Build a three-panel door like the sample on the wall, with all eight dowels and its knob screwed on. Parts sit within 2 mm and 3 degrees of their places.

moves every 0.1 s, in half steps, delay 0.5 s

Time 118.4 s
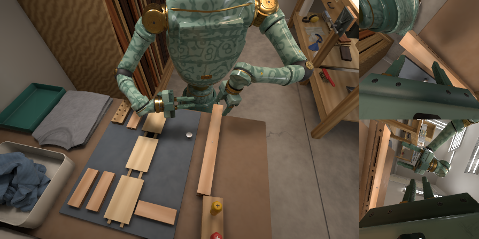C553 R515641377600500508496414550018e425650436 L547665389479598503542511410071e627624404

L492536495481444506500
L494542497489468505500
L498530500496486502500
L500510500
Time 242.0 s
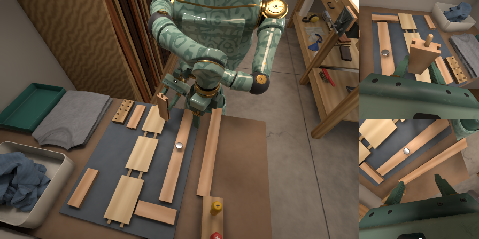C553 R521624343500600500556500583078e485574406 L484646377446561442421486559050e581627387

L615526473556466522500
L615530475556466520500
L615532475556466518500
L615534475555466514500
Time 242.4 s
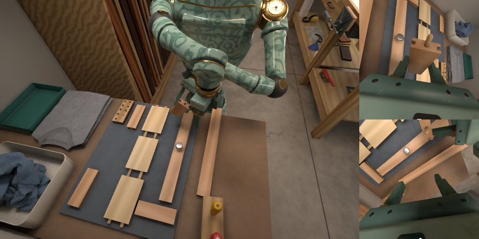C553 R521624343500600500556500583078e485574406 L506647372442569457419447524050e605633389

R501500504 L615536475554466510500e593478544
R503502512500494500500 L613538475553466508500
R503508522500488500460 L614540477555464506500
R507534539500484500460 L612542478554464504500
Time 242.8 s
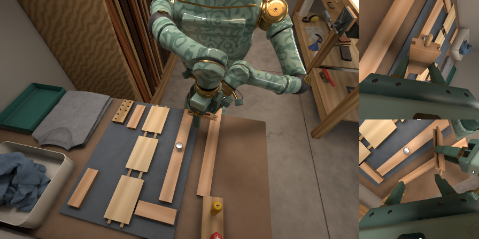C553 R521624343500600500556500583078e485574406 L530653366440575472427435480050e630632396

R512566553500482500460 L610546478552466502500
R514590558502482500463 L608550477551466498500
R514602560502480500500 L608554479551466496500
R516608560502480500500 L602560480550466492500
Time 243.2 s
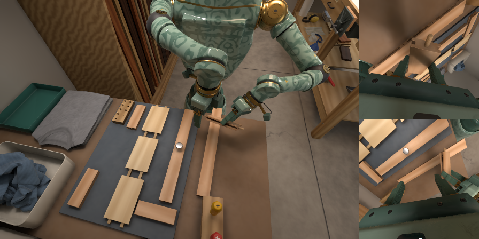C553 R522625345500600500553500585064e482574406 L554661361441579488441447439050e648626405

R517608556500482500500e483554498 L591564485547468491500
R516610550500484498500e491556498 L563560489531478493500
R512606542501484498500 L535550494514490497500
R507588531501486498500 L514530499
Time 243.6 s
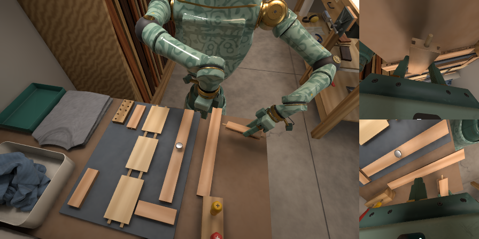C553 R525642357499600500541500591000e472581406 L577672356442581503461476411050e655622409

R504562518500490500500
R502532508
hold
hold
